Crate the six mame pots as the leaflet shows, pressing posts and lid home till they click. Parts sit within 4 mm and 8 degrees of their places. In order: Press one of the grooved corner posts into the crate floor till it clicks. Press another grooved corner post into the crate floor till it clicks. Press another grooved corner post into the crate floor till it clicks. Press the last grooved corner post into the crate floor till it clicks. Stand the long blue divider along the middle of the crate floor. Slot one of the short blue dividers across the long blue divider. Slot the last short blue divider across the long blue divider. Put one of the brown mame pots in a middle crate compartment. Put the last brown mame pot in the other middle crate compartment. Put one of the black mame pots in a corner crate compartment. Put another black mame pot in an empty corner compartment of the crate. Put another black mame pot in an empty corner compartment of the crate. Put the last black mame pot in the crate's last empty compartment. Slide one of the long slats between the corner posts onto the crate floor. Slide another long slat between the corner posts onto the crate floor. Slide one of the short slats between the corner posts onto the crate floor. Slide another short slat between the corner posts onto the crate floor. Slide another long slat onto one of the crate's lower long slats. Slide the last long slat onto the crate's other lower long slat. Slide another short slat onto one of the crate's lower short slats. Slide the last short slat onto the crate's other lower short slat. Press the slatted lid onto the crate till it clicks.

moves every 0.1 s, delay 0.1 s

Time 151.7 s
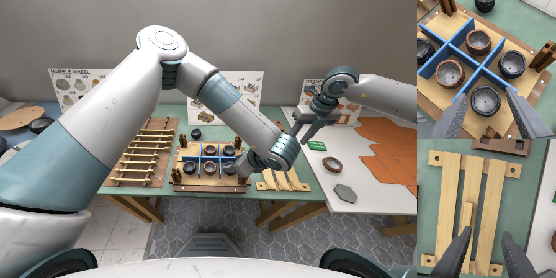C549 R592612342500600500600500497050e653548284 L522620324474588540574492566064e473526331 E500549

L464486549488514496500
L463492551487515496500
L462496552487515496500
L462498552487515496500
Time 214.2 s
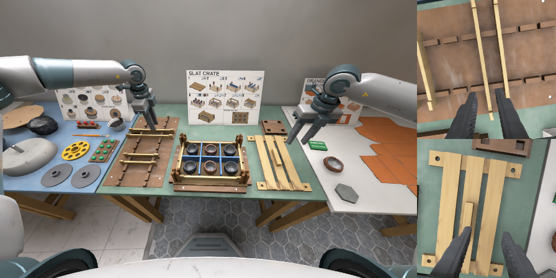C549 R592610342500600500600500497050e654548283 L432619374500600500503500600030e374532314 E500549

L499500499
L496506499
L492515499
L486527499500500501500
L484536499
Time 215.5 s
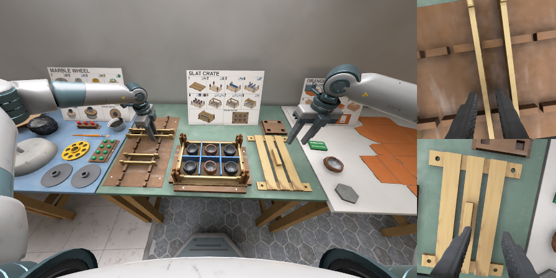C549 R592610342500600500600500497050e654548283 L426640374500600500503500600030e372543314 E500549

L499499499500500500470
hold
hold
L500499499
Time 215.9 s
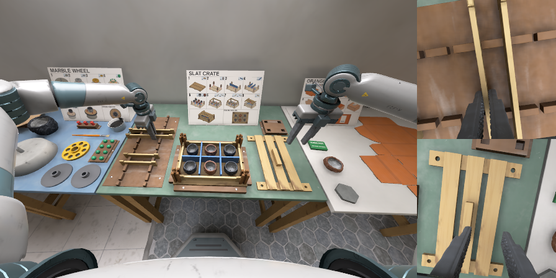C549 R592610342500600500600500497050e654548283 L425640374499600500503500600007e372543314 E500549

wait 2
L500487499
L500474499e500486499
L502456498e499477497
L505443498e501470497
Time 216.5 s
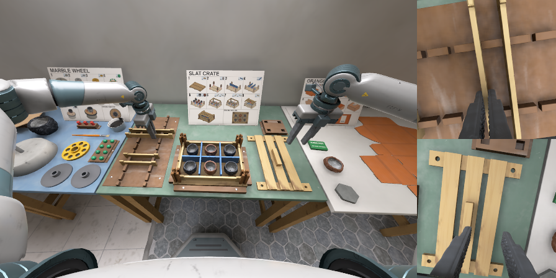C549 R592611342500600500600500497050e654548283 L426637374499600500503500600007e372542314 E500549

L511435496e504467498
L518433495
L528435493
L538440491
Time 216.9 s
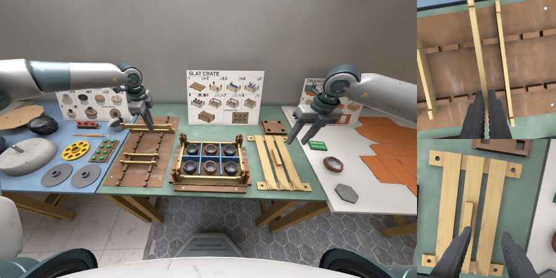C549 R592611342500600500600500497050e654548283 L428618373500600500503500600007e372531312 E500549

L548449488
L556458487
L562469486e538477519
L567478485
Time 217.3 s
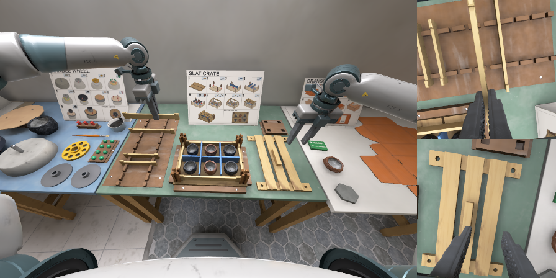C549 R592610342500600500600500497050e654548284 L443600371499600500503500600007e379522315 E500549

L569486484
L570492484
L570496484
L571498483e554493520
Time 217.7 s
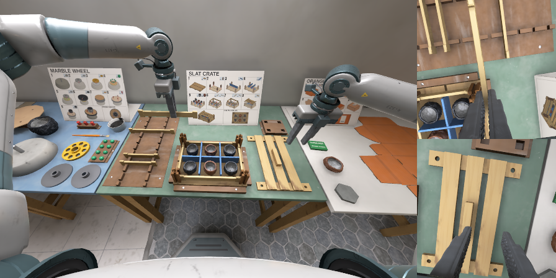C549 R592611342500600500600500497050e654548283 L465595366499600500503500600007e393516322 E500549

L570500483
L570502484
L568509484
L564519485
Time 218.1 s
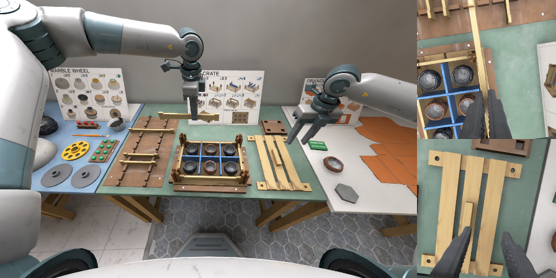C549 R592610342500600500600500497050e654548283 L488595361499600500503500600007e411514329 E500549

L551533488
L536543491e535523512
L520542494
L509534496
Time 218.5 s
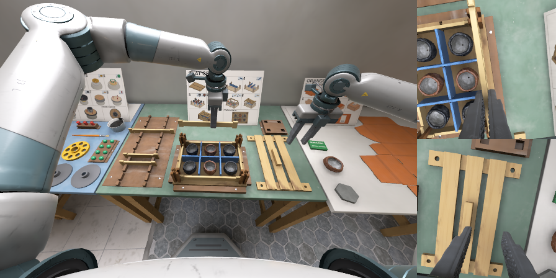C549 R592610342500600500600500497050e653548284 L506604358499600499503501600007e427518333 E500549

L502521498
hold
hold
hold
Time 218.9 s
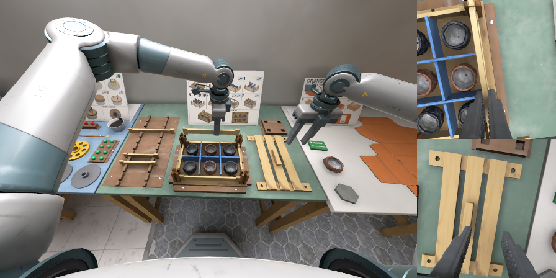C549 R592611342500600500600500497050e653548283 L509613357499600500503500600007e429523335 E500549

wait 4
L498499499
hold
hold
L498500498501499502500
L498502497501499503500
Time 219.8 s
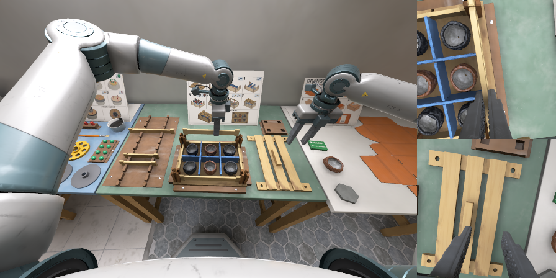C549 R592611342500600500600500497050e653548283 L508613357499600500503500600007e429523335 E500549

L498505497501500504500
L499507498
L500506499
L501504500
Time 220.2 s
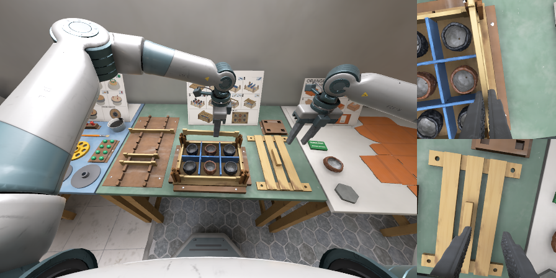C549 R592611342500600500600500497050e653548284 L508615357496600501502499600007e431523335 E500549

L501503500500500499500
L501502500500500497500
L500503499500500496500
L499504499
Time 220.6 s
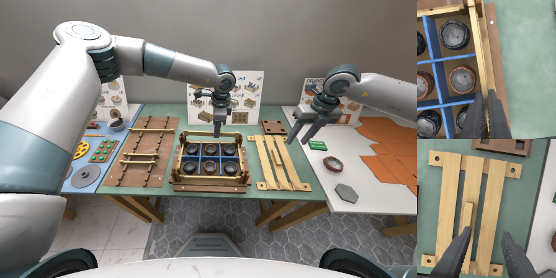C549 R592611342500600500600500497050e653548283 L509616357497600501503500600007e432524335 E500549

L498507498500500498500
L498511498
L498515499
L498518499
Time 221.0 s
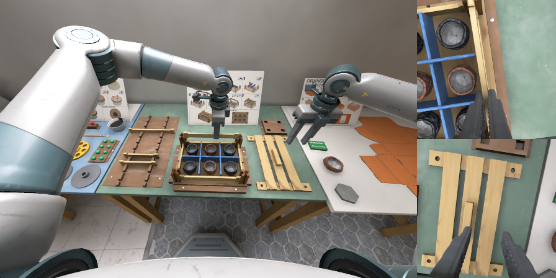C549 R592611342500600500600500497050e653548283 L508619357499600500503500600007e430526336 E500549

L498517499
L498513499
L499509499
L499506499
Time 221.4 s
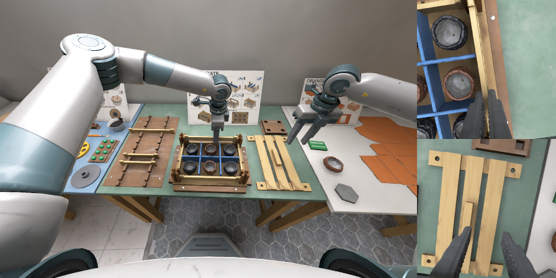C549 R592611342500600500600500497050e653548283 L508625357499600500503500600007e430530336 E500549

hold
hold
hold
L499499499
hold
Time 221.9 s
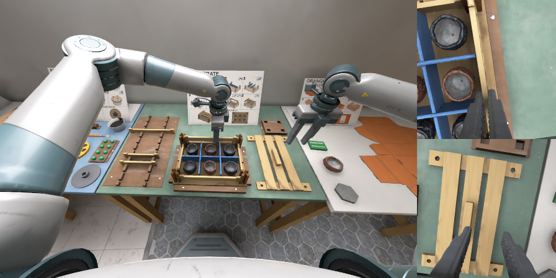C549 R592611342500600500600500497050e653548284 L508625357499600501503499600007e430530337 E500549

hold
hold
hold
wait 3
L499499499500500500510
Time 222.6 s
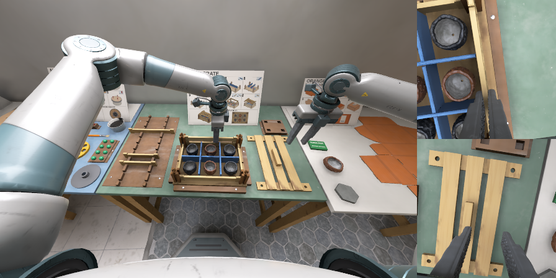C549 R592611342500600500600500497050e653548283 L508625357499600500503500600007e430530336 E500549

L499499499500500500506
hold
L499493499
L499484499
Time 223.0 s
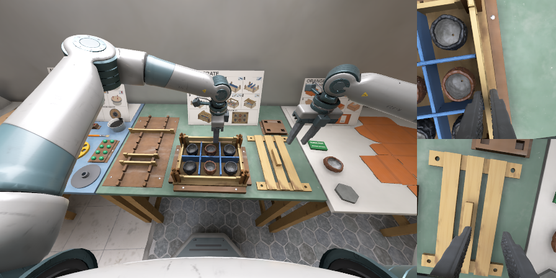C549 R592611342500600500600500497050e653548283 L508625357499600500503500600013e430530336 E500549

L498469499
L495454500
L486446504
L474444508500500499517
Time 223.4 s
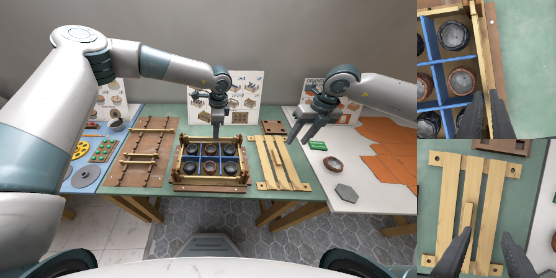C549 R592611342500600500600500497050e653548283 L507615357499600501502499600013e429526335 E500549

L459454513
L447467518
L439481520499500500500e453494487
L435490522
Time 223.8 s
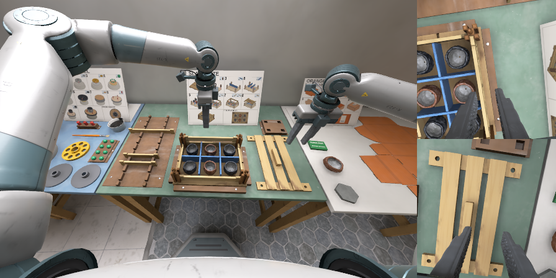C549 R592611342500600500600500497050e653548284 L495601362500600501502499600030e418518332 E500549

L434496523
L433499522
L433500522
L433501523
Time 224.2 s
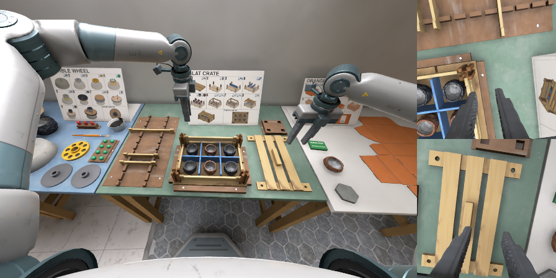C549 R592610342500600500600500497050e654548283 L474599369500600500503500600030e402519327 E500549

L433504523500500500500e465510486
L433508523e467511486
L435513522e470514487
L437520521e474517489
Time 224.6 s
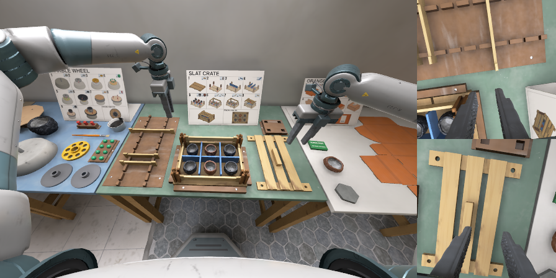C549 R592610342500600500600500497050e654548283 L452601377501600500503500600030e389522322 E500549

L444529518
L454538515
L468539510
L482534506
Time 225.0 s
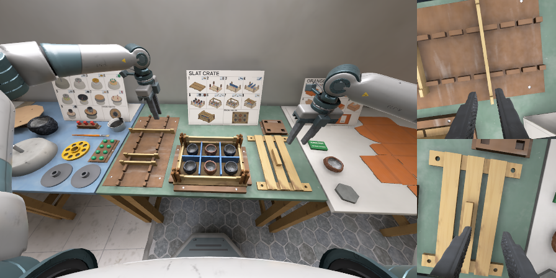C549 R592610342500600500600500497050e654548283 L435611383501600499503501600030e381528319 E500549

L491523502
L497512500
hold
hold
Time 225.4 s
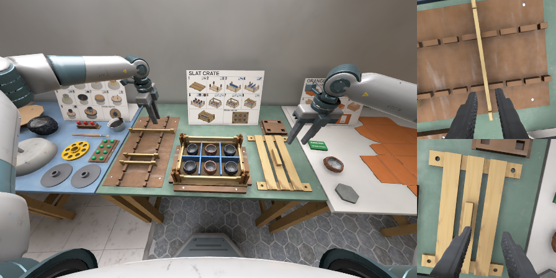C549 R592610342500600500600500497050e654548283 L432618384500600500503500600030e380533319 E500549

hold
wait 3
L501499499
hold
hold
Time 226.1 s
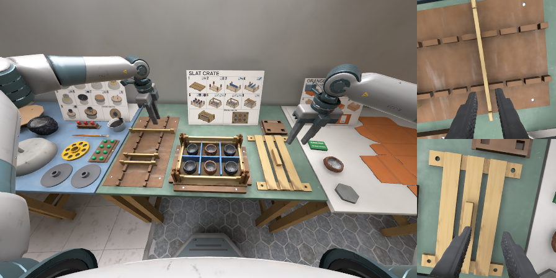C549 R592610342500600500600500497050e654548283 L432619384500600500503500600030e380533319 E500549

hold
L499501499
L495507499
L491515499
L486526499
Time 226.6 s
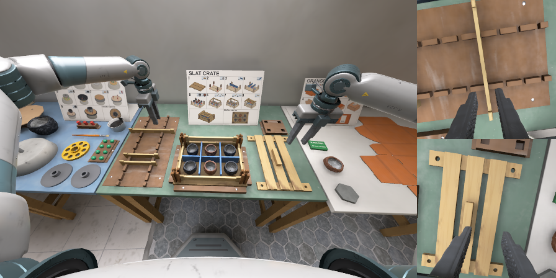C549 R592610342500600500600500497050e654548283 L432619384500600500503500600030e380534319 E500549

L483535499
L485540499
L489541499
L494534499e503516503
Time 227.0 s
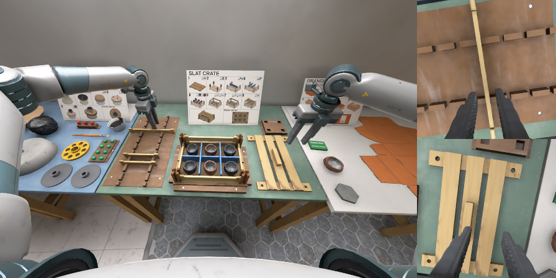C549 R592610342500600500600500497050e654548283 L427629384500600499503501600030e378539318 E500549

L497525499
L499515498
hold
hold
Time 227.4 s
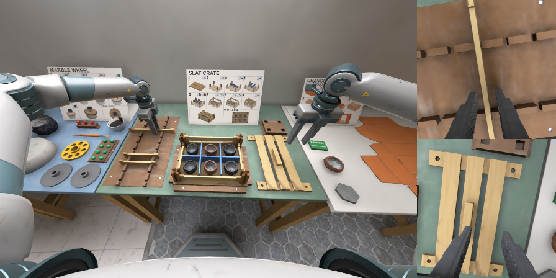C549 R592610342500600500600500497050e654548283 L426639384500600500503500600030e379543319 E500549

hold
L499499499500500500470
hold
hold
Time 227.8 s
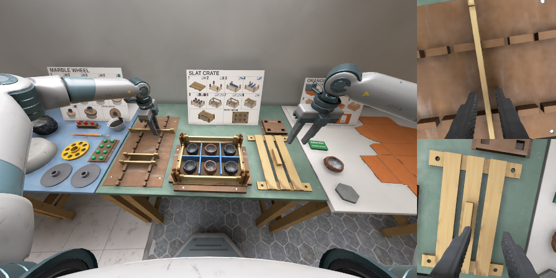C549 R592610342500600500600500497050e654548283 L426639384500600500503500600021e379544319 E500549

hold
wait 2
L500487499
L500474499
L502456498
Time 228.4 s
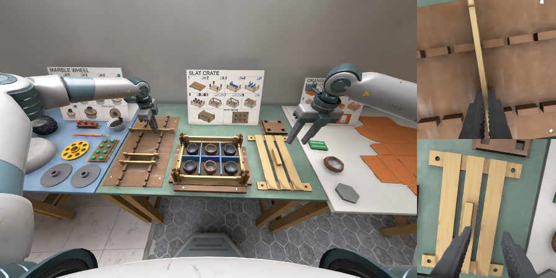C549 R592610342500600500600500497050e654548283 L426638384500600500503500600007e379543319 E500549

L504445495
L510436490
L516435484
L524438476e502465495
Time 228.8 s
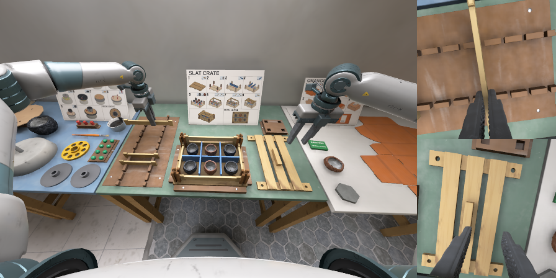C549 R592610342500600500600500497050e654548283 L428620383500600500503500600007e377536317 E500549

L531443470
L538452464
L543460459
L547469456
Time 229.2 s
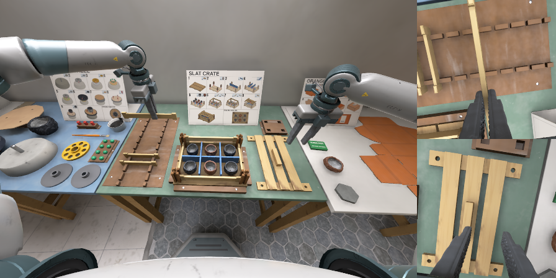C549 R592610342500600500600500497050e654548283 L438603374500600500503500600007e377525315 E500549

L550476454
L551482452e519482507
L552488451499500499500e522483509
L553492450e526484511
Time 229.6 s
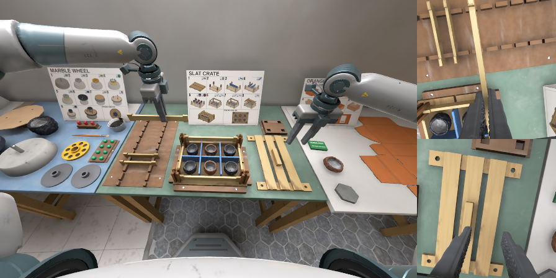C549 R592610342500600500600500497050e654548283 L454596359500600500503500600007e381518315 E500549

L553496450e530486513
L553498450
L553499450
L553499450
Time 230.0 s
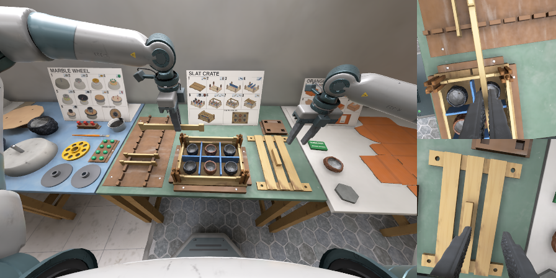C549 R592611342500600500600500497050e654548284 L472594343500600500503500600007e390512319 E500549

L553500450
L553501450e550488515
L552504450e554488514
L551511452e557493514
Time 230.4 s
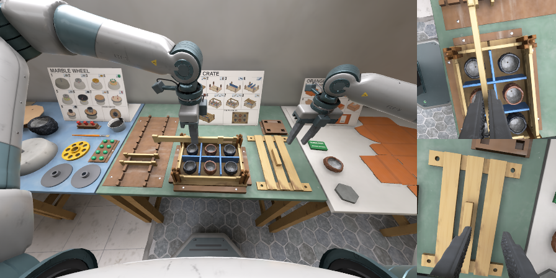C549 R592611342500600500600500497050e654548284 L490595328500600500502500600007e405508324 E500549

L548519454e558500514
L539532462e552511515
L528541472500500499500
L516541483
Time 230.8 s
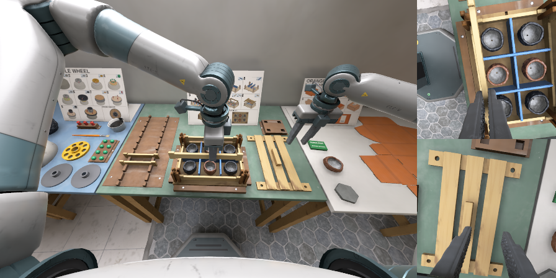C549 R592611342500600500600500497050e653548284 L504602314500600500502500600007e423506329 E500549

L506534491
L501520496
hold
hold
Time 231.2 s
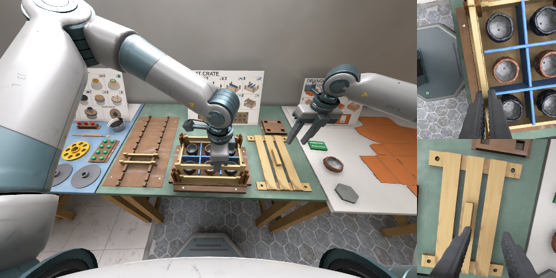C549 R592611342500600500600500497050e653548284 L507612311501600500502500600007e431513332 E500549

hold
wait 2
L498502500500500502500
L498504499500500504500
L498507499
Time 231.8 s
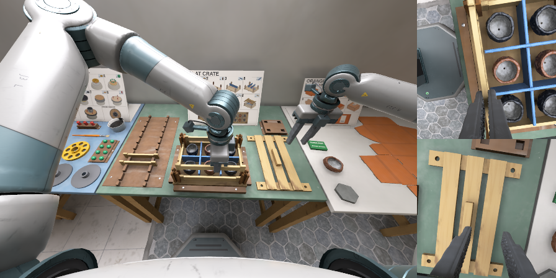C549 R592611342500600500600500497050e653548284 L507613311500600500502500600007e431514332 E500549

L499508498501500503500
L500507498
L501504499
L501503499500500499500
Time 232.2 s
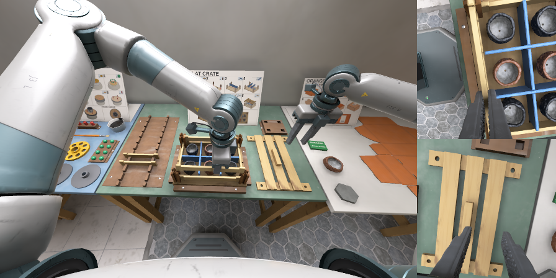C549 R592611342500600500600500497050e653548284 L507615311497600500503500600007e435515333 E500549

L501502500500500497500
L500503499500500496500
L500505499500500496500
L499508499
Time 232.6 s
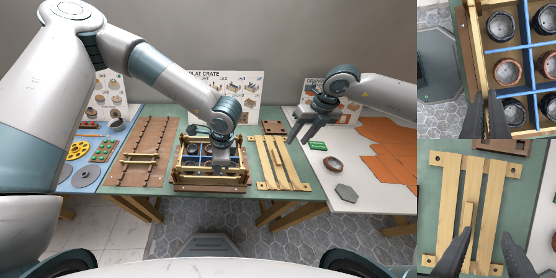C549 R592611342500600500600500497050e654548284 L508616311499600500503500600007e434516333 E500549

L499512499
L499516499
L499518499e504510503
L499516499e504510503
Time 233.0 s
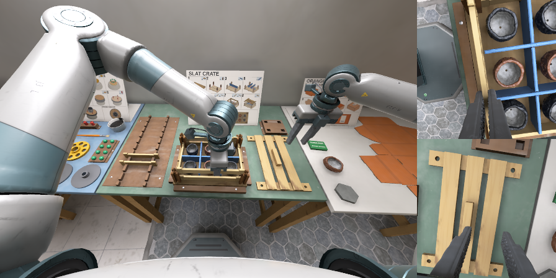C549 R592611342500600500600500497050e653548284 L508620311501600500503500600007e433519334 E500549

L499513499
L499509499
L499506499
hold
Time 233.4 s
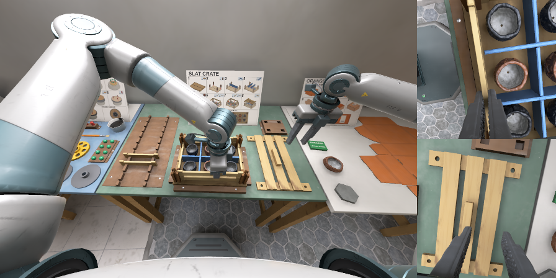C549 R592611342500600500600500497050e653548284 L507625311501600500503500600007e434522335 E500549

L499502499
hold
hold
L499499499500500500500
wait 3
L499499499500500500510
